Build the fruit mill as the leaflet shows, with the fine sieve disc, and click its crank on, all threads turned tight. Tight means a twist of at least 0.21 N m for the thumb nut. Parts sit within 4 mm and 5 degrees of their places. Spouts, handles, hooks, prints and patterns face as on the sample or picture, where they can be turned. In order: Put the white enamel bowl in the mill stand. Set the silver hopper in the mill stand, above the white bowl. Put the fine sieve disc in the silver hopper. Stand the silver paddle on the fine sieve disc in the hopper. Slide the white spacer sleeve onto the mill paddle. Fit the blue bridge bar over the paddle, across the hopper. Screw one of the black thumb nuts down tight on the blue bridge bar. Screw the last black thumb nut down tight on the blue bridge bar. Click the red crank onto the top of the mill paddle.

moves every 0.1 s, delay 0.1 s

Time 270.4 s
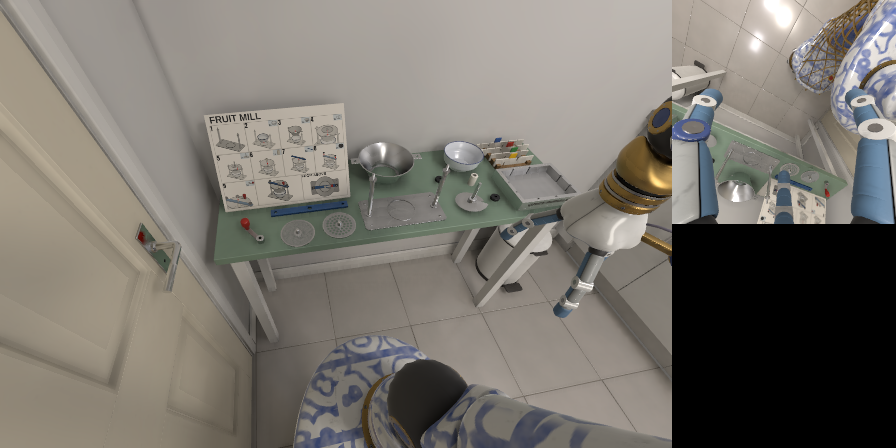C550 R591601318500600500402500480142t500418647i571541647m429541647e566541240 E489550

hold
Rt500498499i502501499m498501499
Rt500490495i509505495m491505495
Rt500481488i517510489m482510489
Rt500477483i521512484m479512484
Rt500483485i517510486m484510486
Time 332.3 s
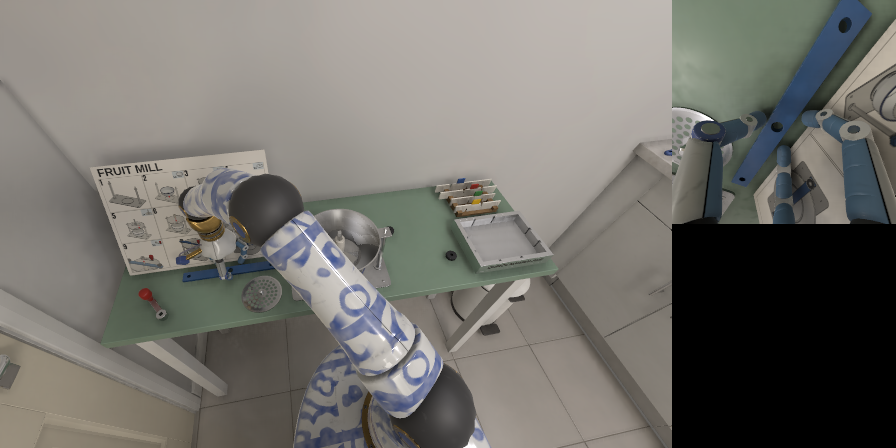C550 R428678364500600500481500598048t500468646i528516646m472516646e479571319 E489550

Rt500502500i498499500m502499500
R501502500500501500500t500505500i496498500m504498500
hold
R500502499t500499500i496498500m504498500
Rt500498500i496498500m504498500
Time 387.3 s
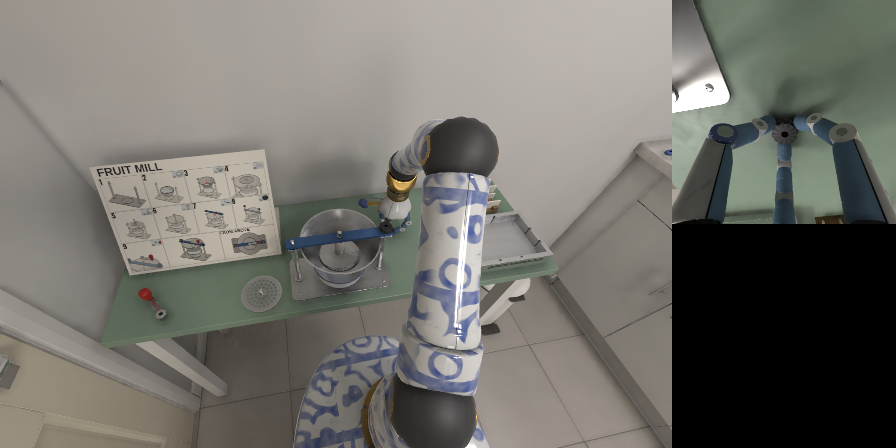C550 R543677396500600501549500587027t500480647i519511647m481511647e543560335 E489550

Rt500520489i476486484m524486485
Rt500521489i475486484m525486484
hold
hold
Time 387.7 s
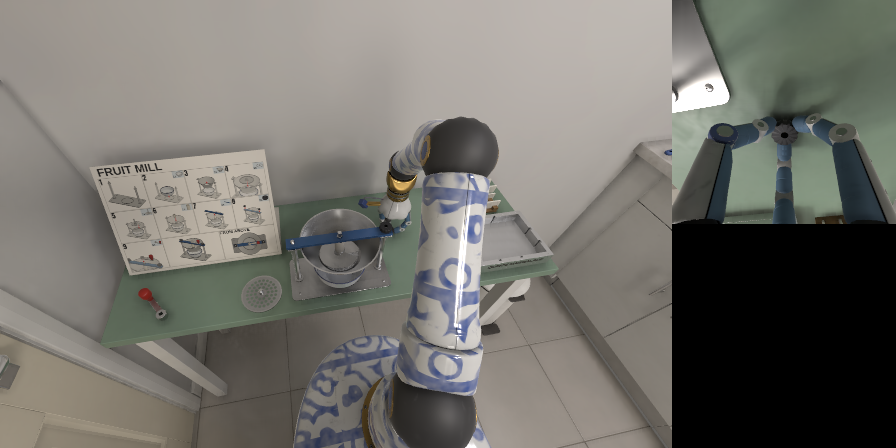C550 R543677396500600501549500587023t500482646i517510646m483511646e543560335 E489550

R500488500t500519490
R500475500500497500500
R499466499500487500500
R497460498500477500500
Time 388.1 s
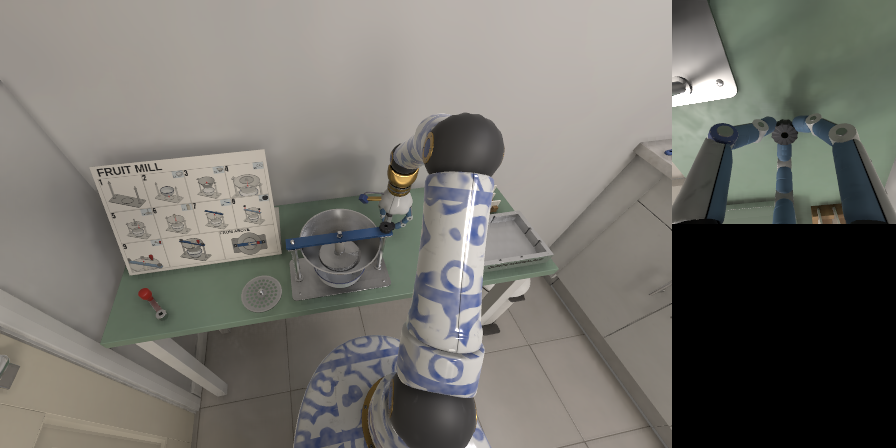C550 R543670396500600501546499589023t500482646i517510646m483511646e543557333 E489550

R494458497500468500500
R491459495499463500500
R488463494499460500500
R485467492500458500500
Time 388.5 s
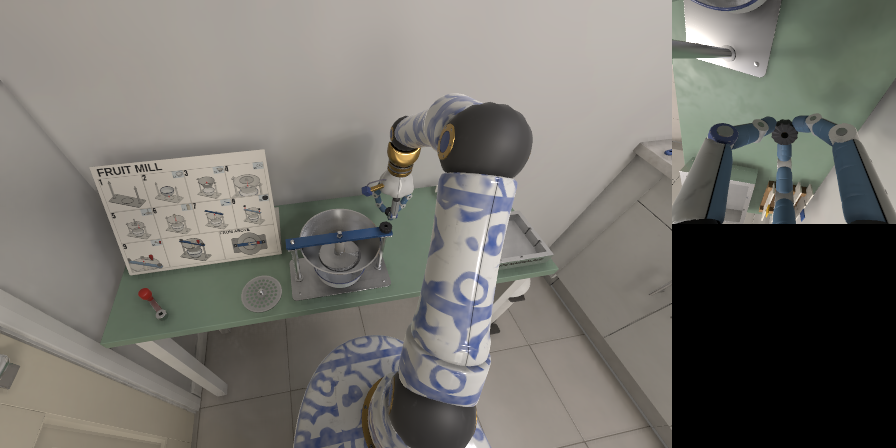C550 R540652394500600500498500600023t500482646i517510646m483511646e544550324 E489550

R482471490500457500500
R480474489500457500500
R478478488500457500500
R478480487499457500500
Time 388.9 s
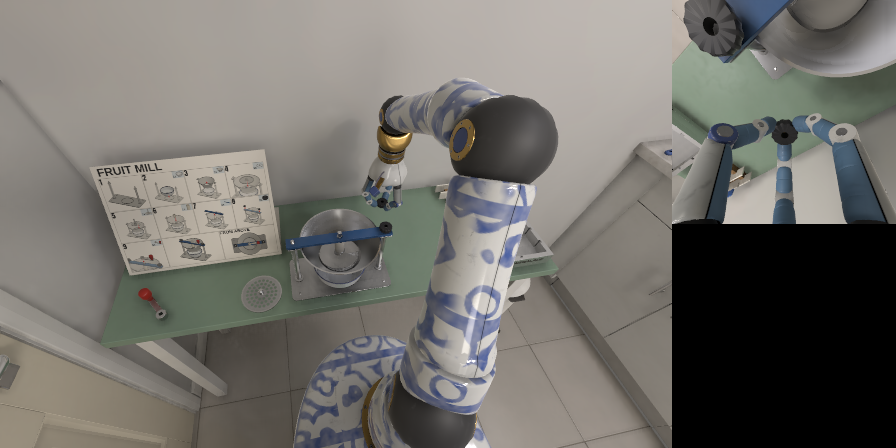C550 R532640390500600501438499578023t500482646i517510646m483511646e544544317 E489550

R477482487499457500500
R476484487499456500500e502494490
R476485486500456501500
R477486486500457501500
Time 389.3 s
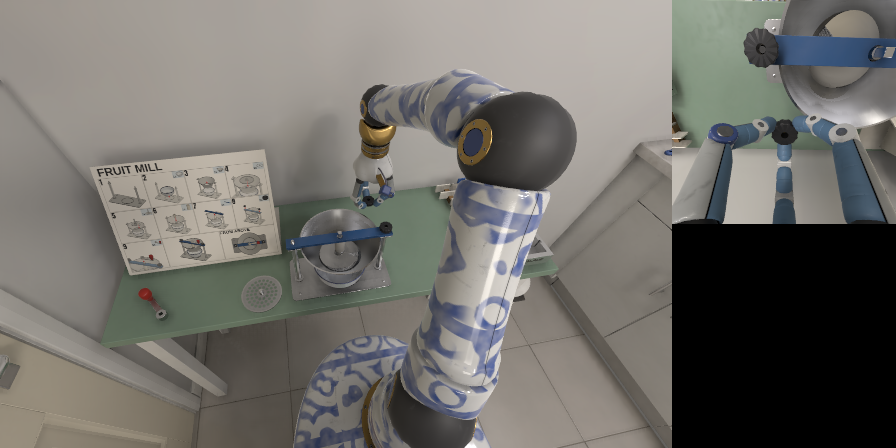C550 R522633384501600500403501523023t500482646i517510646m483511646e544541312 E489550

R476487485500457500500m524485485
R475488485499456500500
R474488485499456500500
R474489484500457500500
